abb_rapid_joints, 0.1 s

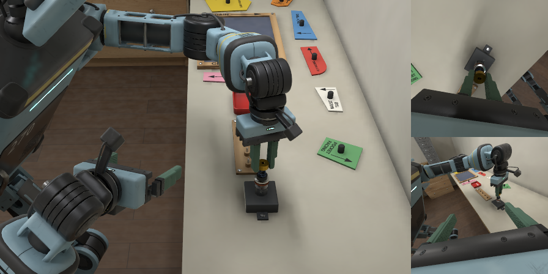R joints 75 44 -7 114 -66 84 -33, 464 -195 270, 9 93 -36, 100 -7 6, 110. L joints 120 13 -78 67 -96 100 1, 611 74 107, 0 0 -100, -79 -61 1, 24. Torso joints 337. Base. Camera 810 -883 884, -26 77 -59, 95 32 -1
T_ROB_R: MoveAbsJ [75.1,44.1,-7.2,113.6,-65.9,83.8,-32.9], vmax, fine, tool0;
T_ROB_R: g_MoveTo 110.0;
T_ROB_L: MoveAbsJ [120.0,13.2,-77.8,67.0,-96.0,100.0,0.6], vmax, fine, tool0;
T_ROB_L: g_MoveTo 24.3;
Set_torso [337.0];
Set_base [0.0,0.0,0.0];

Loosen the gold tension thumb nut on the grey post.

T_ROB_R: MoveAbsJ [75.1,44.1,-7.3,113.6,-66.0,83.8,-32.8], vmax, fine, tool0;
T_ROB_L: MoveAbsJ [119.7,13.0,-77.0,66.6,-96.7,100.7,28.6], vmax, fine, tool0;
T_ROB_L: g_MoveTo 0.3;
Set_base [0.1,0.0,0.0];
